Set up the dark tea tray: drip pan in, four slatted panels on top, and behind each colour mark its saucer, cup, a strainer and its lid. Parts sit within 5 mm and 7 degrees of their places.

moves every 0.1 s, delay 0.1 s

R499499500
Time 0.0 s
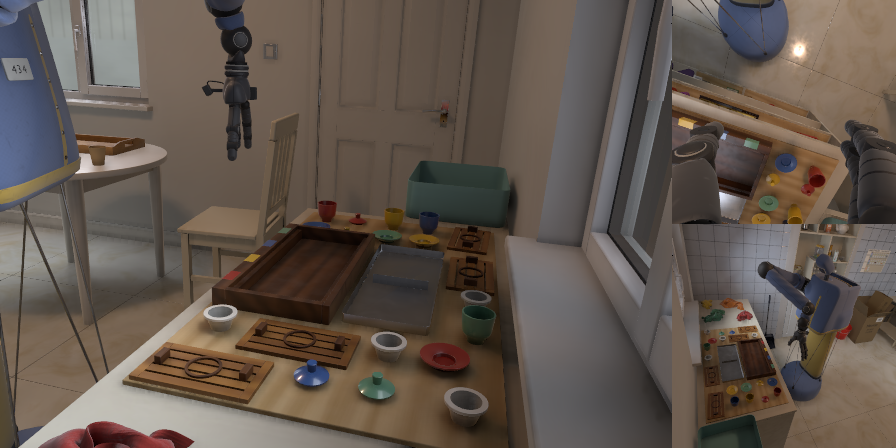C517 R437552592501600500496500600152t500408677i515590678m485590678e455432490

R499500501
Re502500501
Re503498502
Re504496502
Re505496502
R499499500e504495503
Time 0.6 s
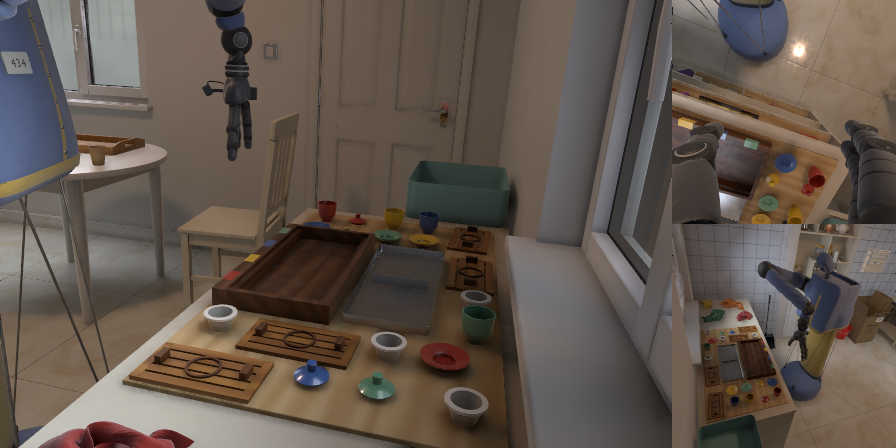C517 R437552592500600500496500600152t500408677i515590678m485590678e456430491

Re504495502
Re504497502
hold
R499498501e501499500
hold
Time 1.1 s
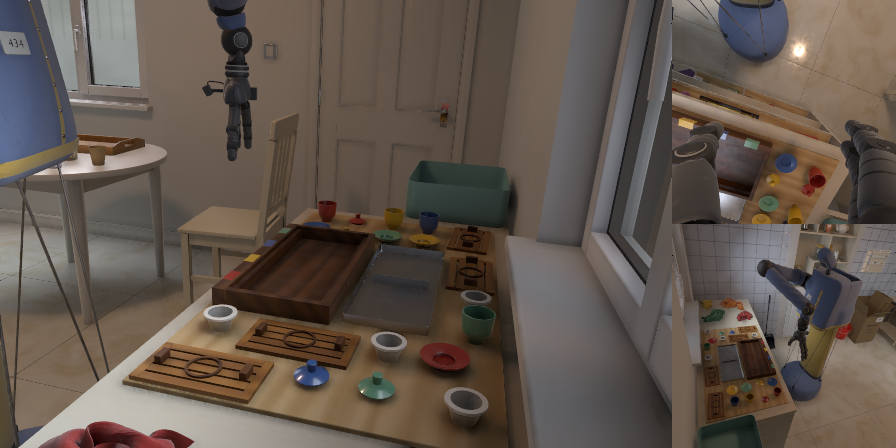C517 R437553592500600500496500600152t500408677i515590678m485590678e457428492

hold
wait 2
R498499500
B500501500
R498499499 B501502499
R497499499 B502502499
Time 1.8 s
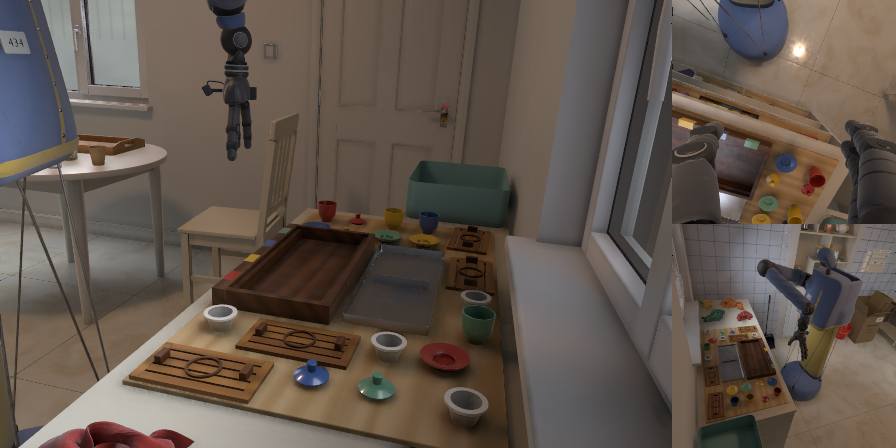C517 R436552592500600501496499600152t500408677i515590678m485590678e457428493

R496499498 B502503499
R496499497 B502504499
R495499497 B503505498
R494499496500499500500 B504506498
R494499495 B504507498
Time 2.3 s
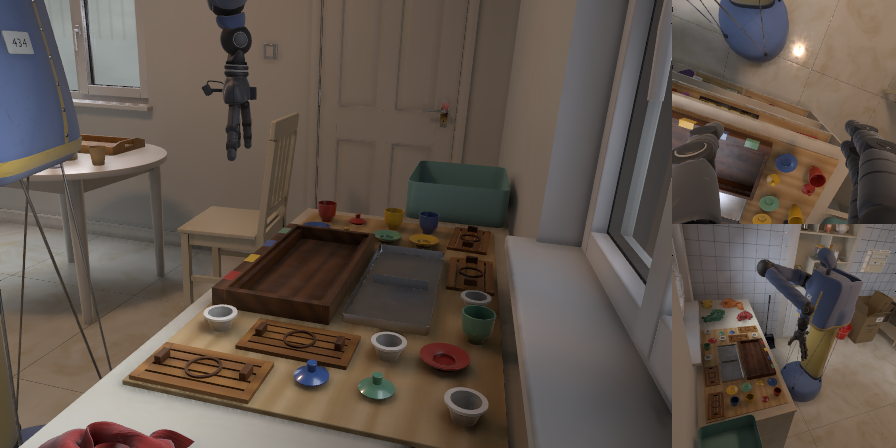C517 R436552592501600501497499600152t500408677i515590678m485590678e459428493

R494499495 B504508498
R493499495 B505508497
R493500494500499500500 B505509497
R493500493 B505510497
R492499493 B506510497
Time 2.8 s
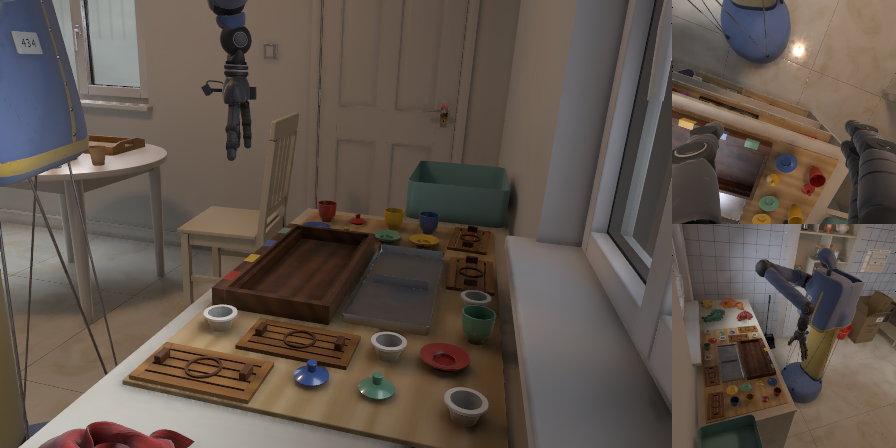C517 R437552592500600501496499600152t500408677i515590678m485590678e461428493

R491499493499499500500 B507511497
R491499492 B507512496
R490499492 B507512496
R490499492500499500500 B507512496
R490499491 B507513496
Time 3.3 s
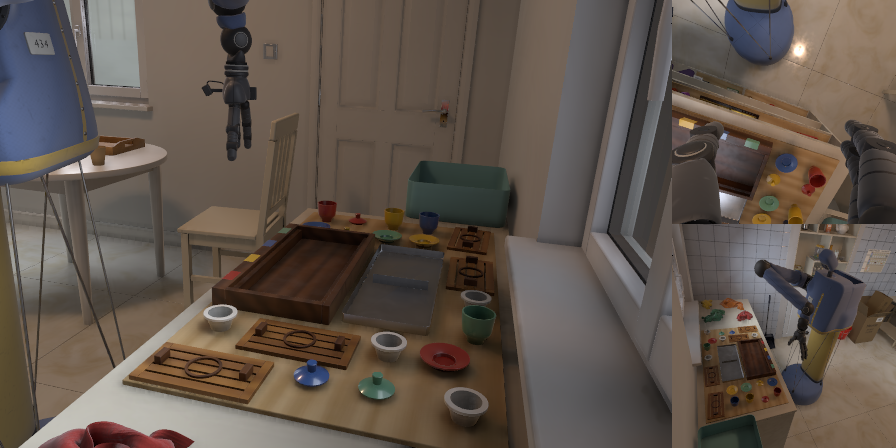C517 R436552592501600500496500600152t500408677i515590678m485590678e464428495

R489499490 B508514496
R489499490500499500500e500497494 B508514496
R489499491 B508514495
R489499491500499500500 B509514495
R489500490 B509515495
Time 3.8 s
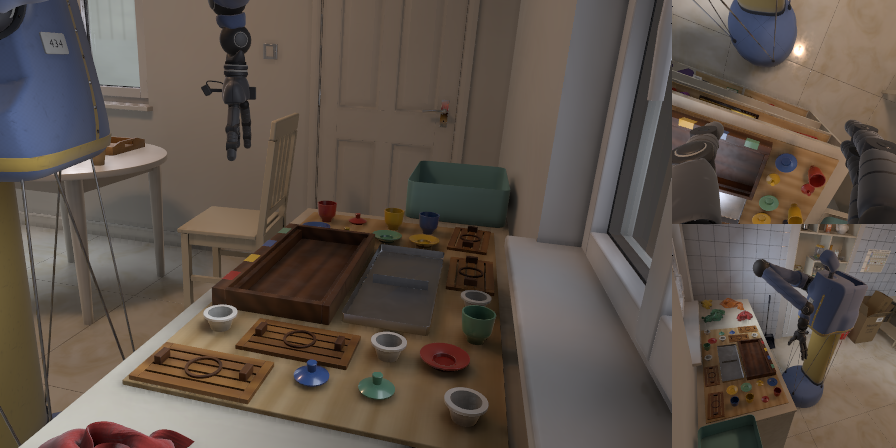C517 R436552592501600501496499600152t500408677i515590678m485590678e469426496

R490499489499499500500 B508515495
R488499489 B508515495
R487499490500499500500 B509515496
R488499490 B509515496
R490499490500499500500 B509515495
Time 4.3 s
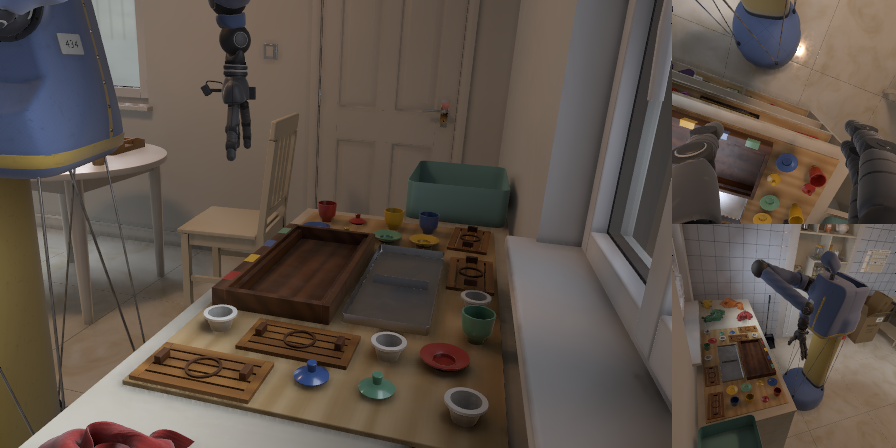C517 R436552592501600501496499600152t500408677i515590678m485590678e473426498

R489499490 B509515495
R489499490499499500500 B509515495
R488499490 B509515495
R489499490500499501500 B508515495
R489500490 B508514496
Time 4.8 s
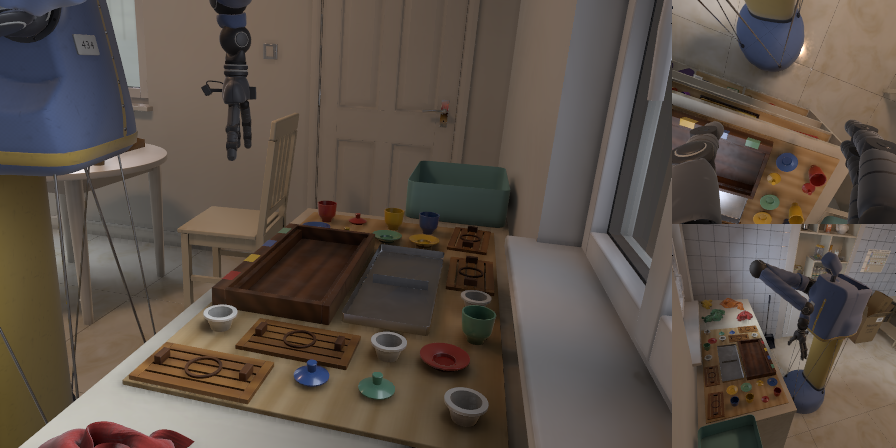C517 R436552592501600501497499600152t500408677i515590678m485590678e477426500

R489499491500499500500e499497494 B508514496
R489499491499499500500 B508514496
R490499492499499500500 B508513495
R490500492 B507512496
R491499491500499500500 B507512496
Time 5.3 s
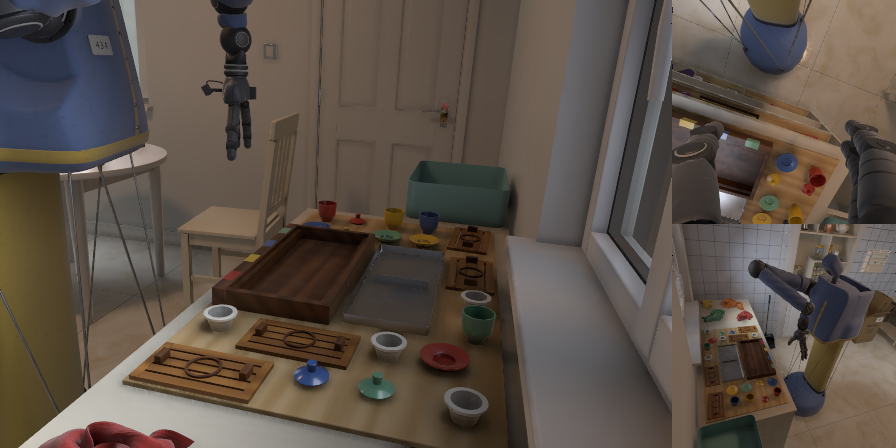C517 R436552592501600500496500600152t500408677i515590678m485590678e480425503

R491499492 B507512496
R491499493 B507512496
R492499494500499500500 B506511497
R492499494 B505510497
R492499494 B505509497
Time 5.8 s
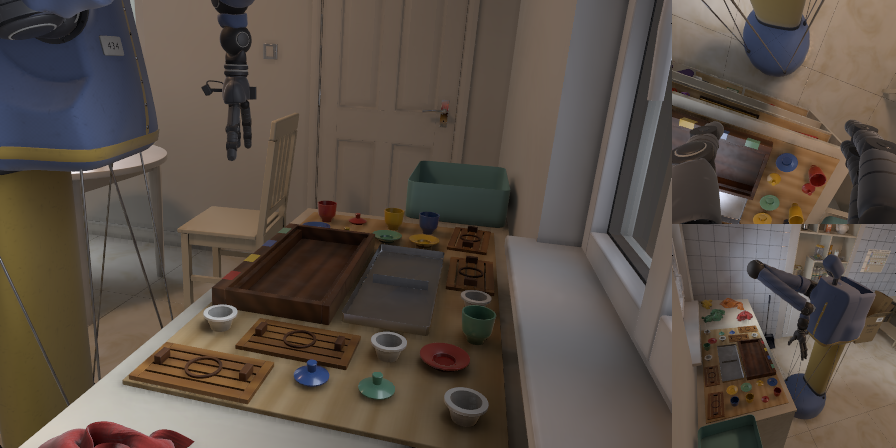C517 R436552592501600501496499600152t500408677i515590678m485590678e483425504

R493499495 B505508497
R494499495499499500500 B505507498
R494500496 B504507498
R495500497 B503506498
R495499498 B503505498
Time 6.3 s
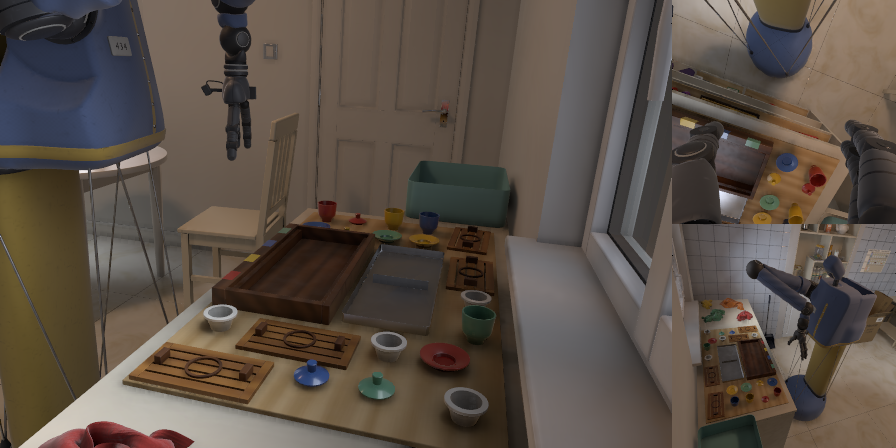C517 R436552591501600500496500600152t500408677i515590678m485590678e485424505

R496498498 B503505499
R497499498 B502504499
R497500499 B502503499
hold
R498499500
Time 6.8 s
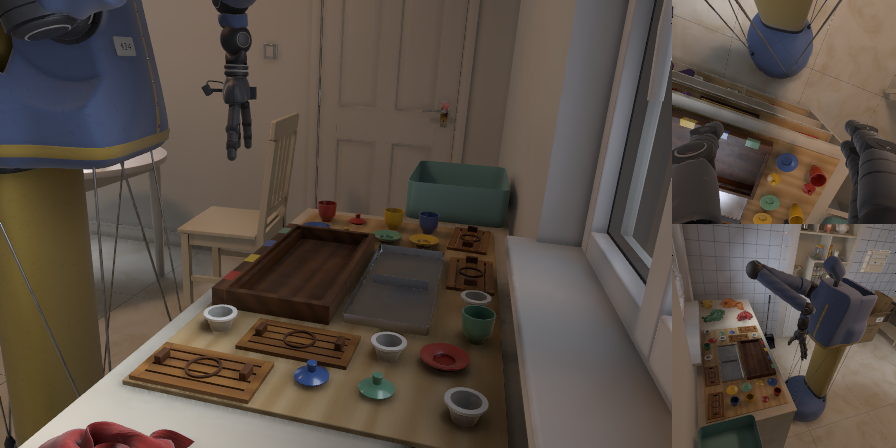C517 R436552592501600500497500600152t500408677i515590678m485590678e486424506

hold
hold
hold
hold
B503506498
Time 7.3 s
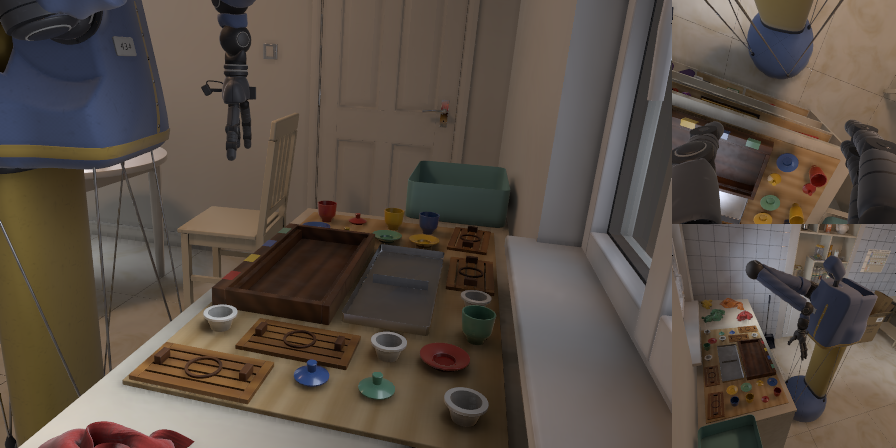C517 R436552591501600500497500600152t500408677i515590678m485590678e486424506

B510517495
B517530492
B522540489
B526548486
B529552485
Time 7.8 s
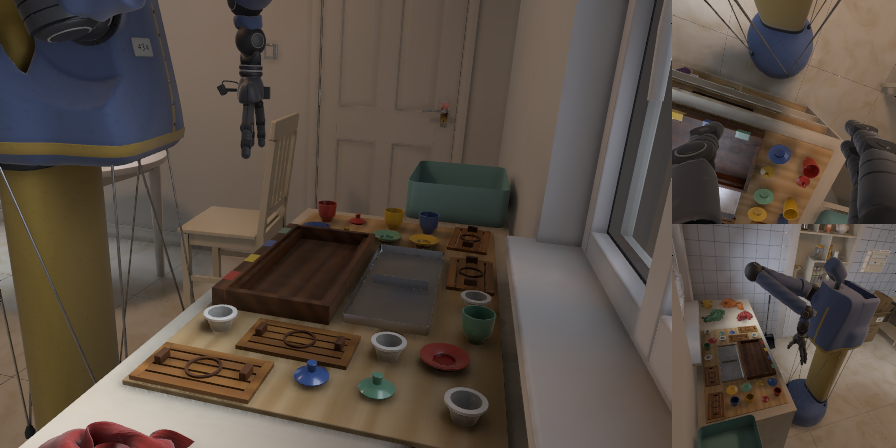C517 R446552602501600500500500600152t500408677i515590678m485590678e492425515

B529552486
B526547487
B522540489
B517530492
B510518495
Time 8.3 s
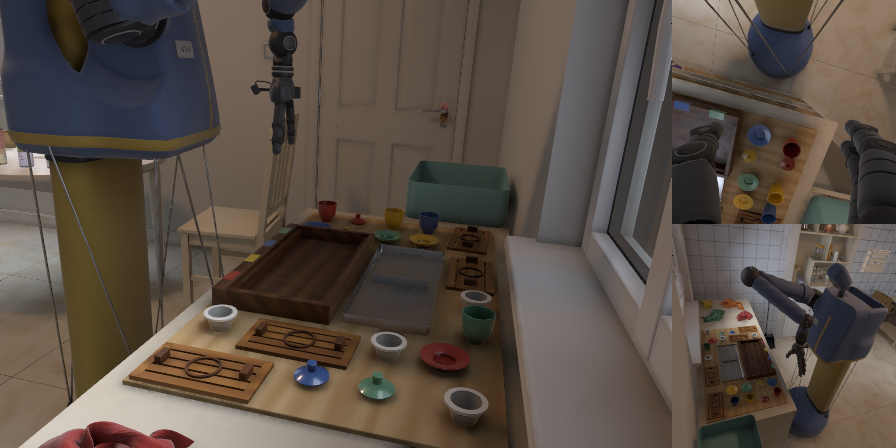C517 R464552622501600500505500600152t500408677i515590678m485590678e507424532

hold
hold
hold
hold
hold
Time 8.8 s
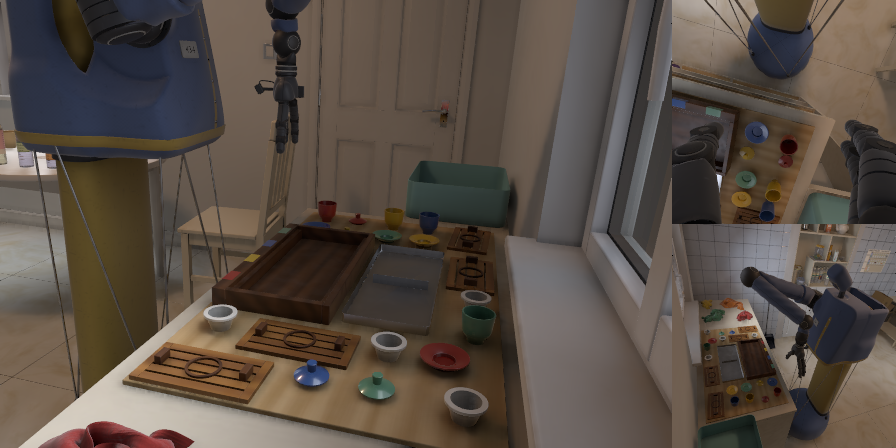C517 R465552622501600500505500600152t500408677i515590678m485590678e508424533

hold
hold
hold
R505501490t500503500i500497500m500497500
R514503479500501500500t500512500i500489500m500489500
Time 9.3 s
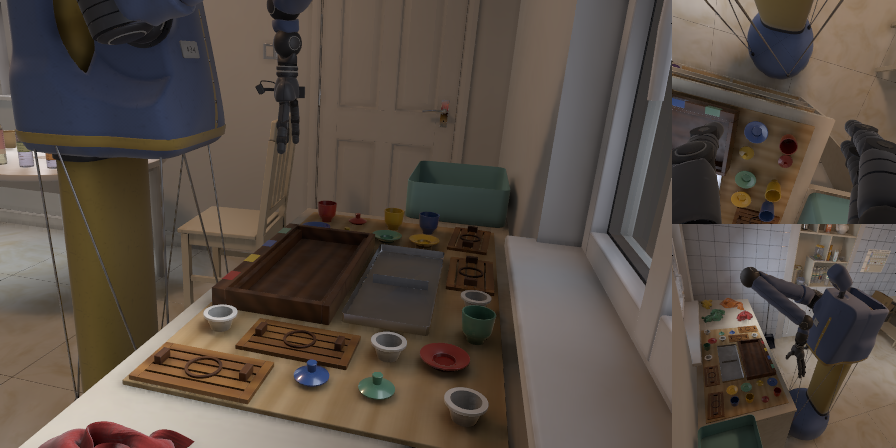C517 R466553621501600500505500600152t500409677i515589678m485589678e507425531

R521504468500502500500i500488500m500488500
R526505461500502500500t500510499i500490499m500490499
R528505457500502500500t500507499i500490499m500490499e484507440
R529506456500502500500t500506500i500489500m500489500e481508440
R529505456499503499500t500506500i500488500m500488500e479507443
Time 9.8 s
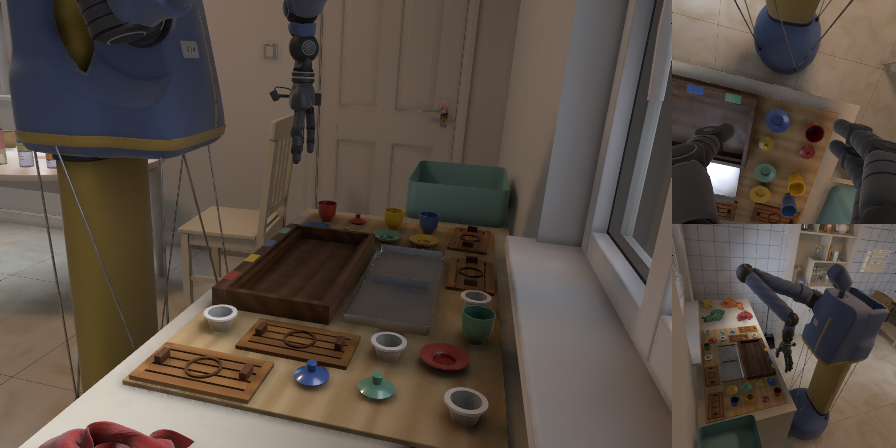C517 R481556599500600501508499600123t500425677i515570678m485570678e501429502

R530506456499503499500t500507500i500488500m500488500e477508445
R530506456499502500500t500507500i500488500m500488500
R529506456499502500500t500508500i500488500m500488500
R530505455500502499500t500508500i500488500m500488500
R530505455500502499500t500509500i500488500m500488500e472508457
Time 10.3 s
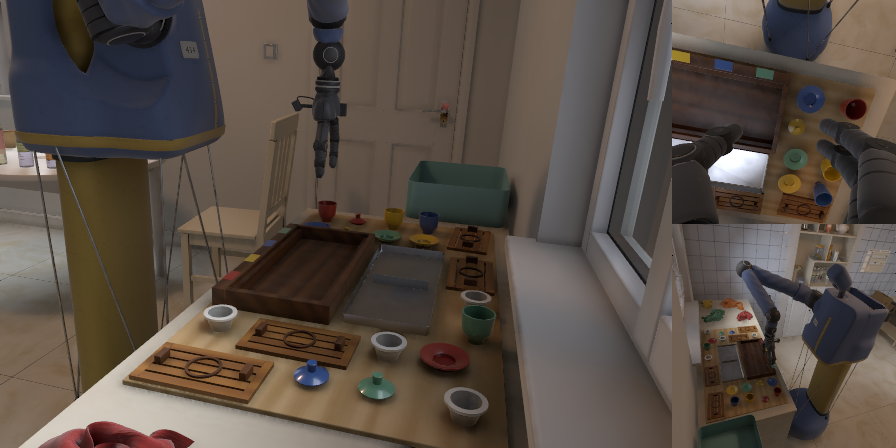C517 R495559577500600501512499599096t500435677i515554678m485554678e491433480

R530506455499503499500t500509500i500488500m500488500
R529506456499503500500t500510500i500488500m500488500
R529507456499502500500t500510500i500488500m500488500
R530508456499502499500t500511500i500488500m500488500e478509473
R530510457499503499500t500512500i500488500m500488500e480509476
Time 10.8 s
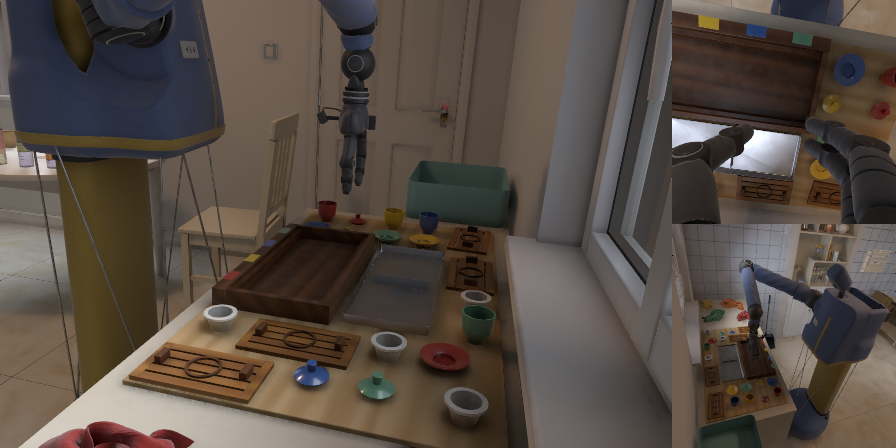C517 R514564549500600501517499599060t500452677i515534678m485534678e474439457

R529511457t500512500i500488500m500488500e482510479
R528513457499502499500t500512500i500495500m500495500e484512481
R529516457499503499500t500512500i500495500m500495500e487515483
R528520459t500512500i500496500m500496500e491517487
R526525462500502499500t500505500i500499500m500499500e494516491
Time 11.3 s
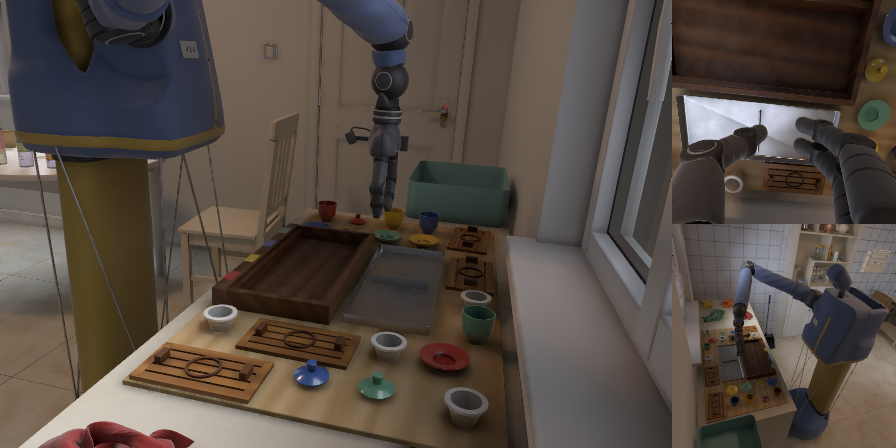C517 R530572525500600501521500598029t500471677i515522678m485522678e467445448

R523532467500502499500t500507498i500492498m500493498
R519536472499502499500t500504500i500499500m500499500
R512537482499502499500t500506498i500496499m500496499
R506531492t500512496i500492497m500491497
R502518499t500501500i500501500m500499500
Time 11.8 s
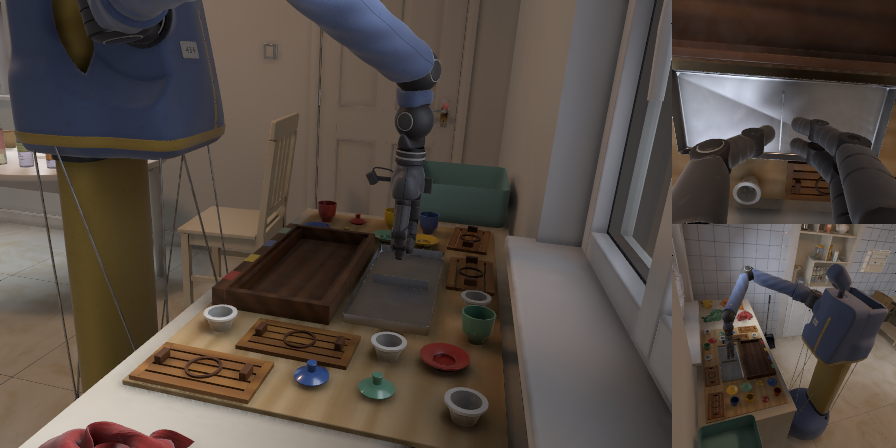C517 R539591511499600501524500597013t500480674i515516677m485516677e468456446

R500505502t500504499i500498499m500498499
Rt500495503i500506502m500506502
hold
hold
Rm500502501
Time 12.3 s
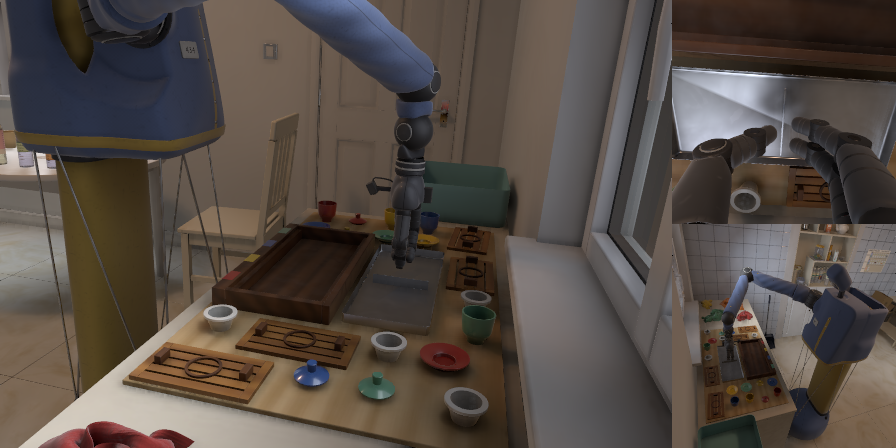C517 R539593511500600500524500597019t500478677i515520678m485520678e468457446

hold
R499498502
R499497503e501498501
hold
hold
hold
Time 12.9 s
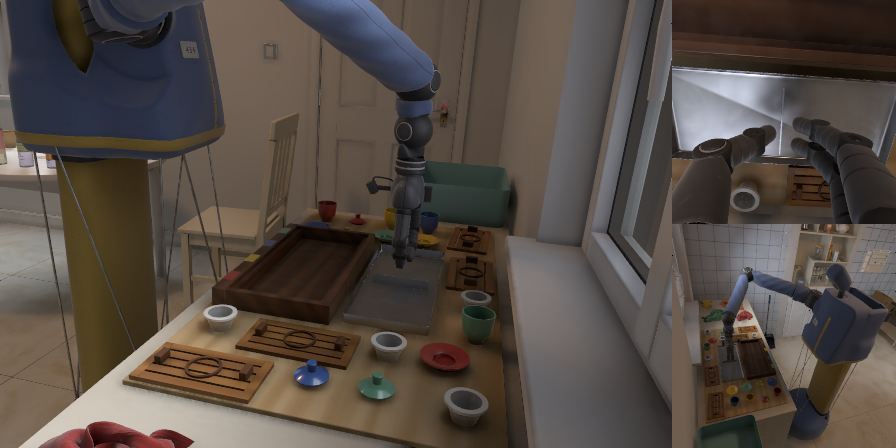C517 R539592512500600500524500597019t500478677i515520678m485520678e468456446

R499511500
R499522499500501499500
R499525499
R499519500
R499510501
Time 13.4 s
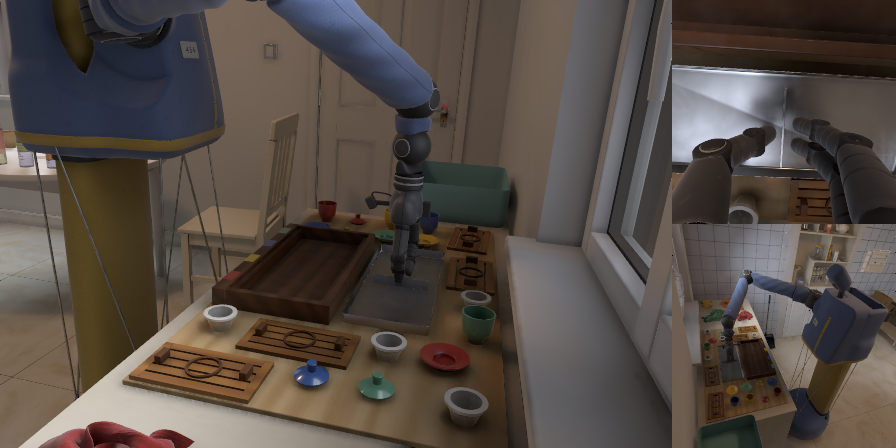C517 R539601511501600500525499597019t500478677i515520678m485520678e469461446

hold
hold
hold
Rt500504500i500497500m500495500
Rt500505500i500496500
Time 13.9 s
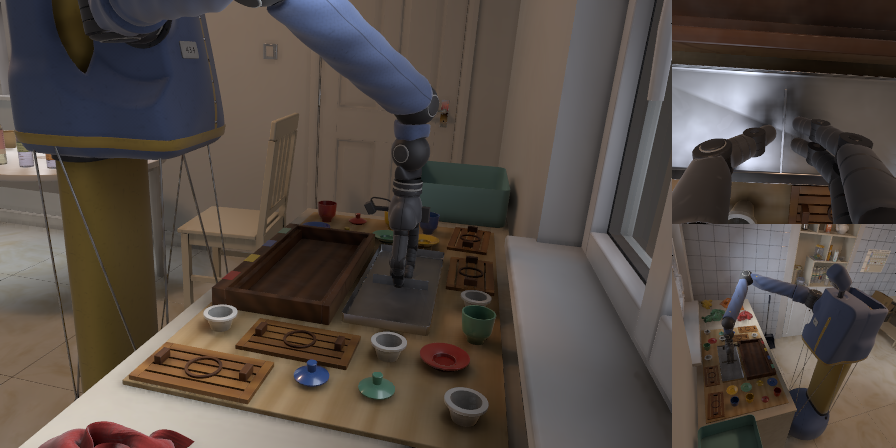C517 R539603511501600500525499597019t500478677i515520678m485520678e470463446

Rt500505500i500496500m500494500
Rt500505500i500496500m500494500
Rt500505500i500496500m500494500
Rt500505500i500496500m500494500
Rt500505500i500496500m500495500
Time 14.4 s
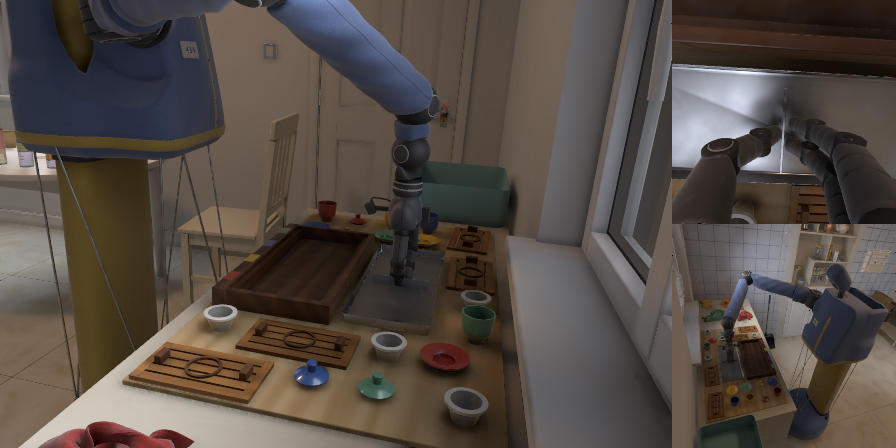C517 R539603511501600500525499597003t500487677i515514678m485511679e469463446

Rt500500499i500496501m500499500
Rt500499499i500496500
Rt500502499i500498500m500497499
Rt500511496i500495497m500491496
Rt500520491i500488494m500485493
Rt500525487i500483491m500480490
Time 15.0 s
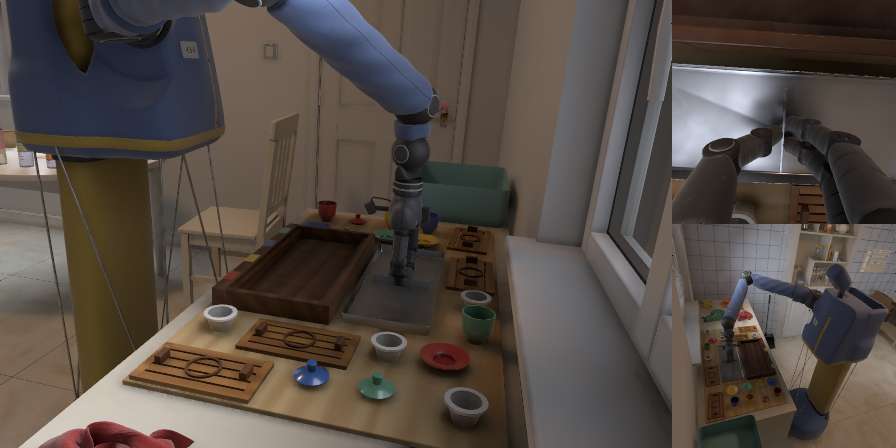C517 R539603511501600500525499597000t500488676i515510678m485509679e469463446

Rt500523488
Ri500484492
hold
R499497502
R499489502e501492502
R499479501e498487500
R496466502
R490458503
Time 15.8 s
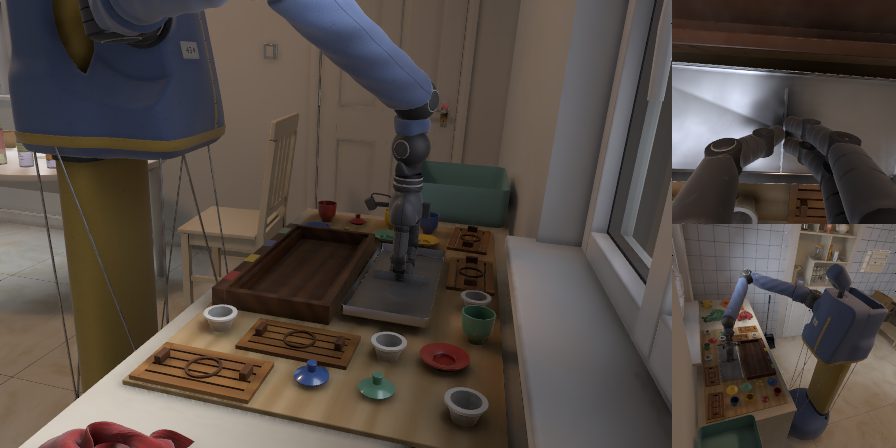C517 R539598511501600501525499597000t500490676i515509677m485509678e468458446

R478459507
R465467510e483484490
R455481512e481491487
R449493514e482499487
R447499514e482504486
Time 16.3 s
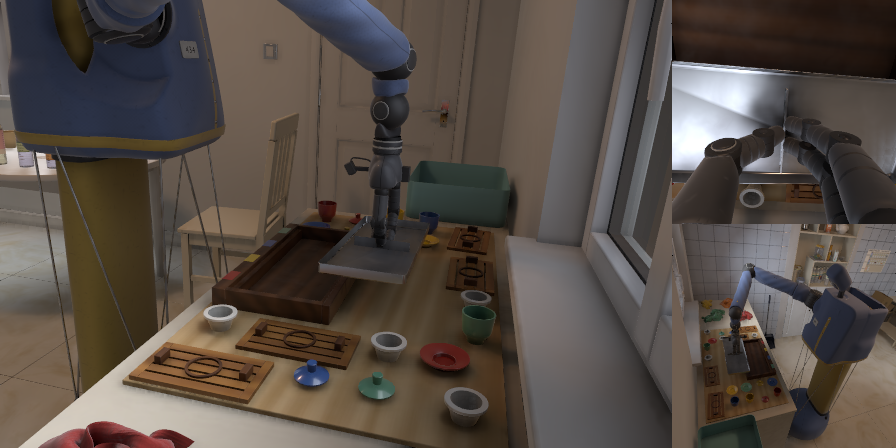C517 R522583516502600500525499597000t500490676i515509677m485509678e458451439

R446500514e484505489
R446501514e486505491
R449502514e488507492
R458504512e490509492
R468507509e494510495
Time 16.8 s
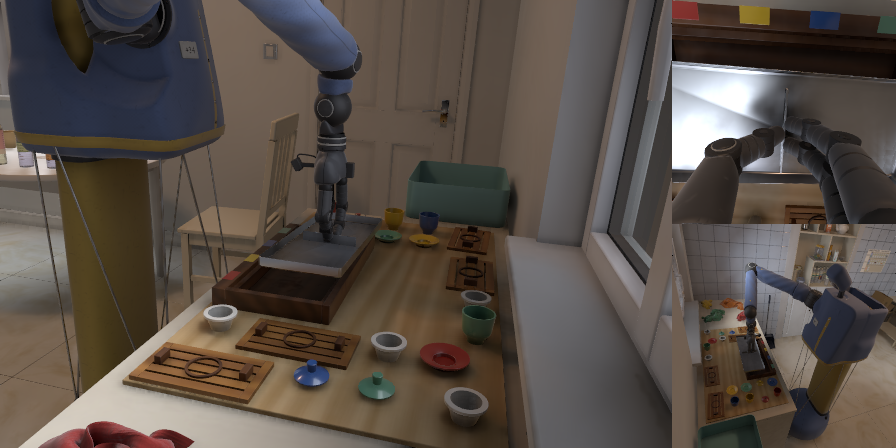C517 R497584522502600500525499597000t500490676i515509677m485509678e452453435

R482505506e497506498
hold
R499498501
hold
hold
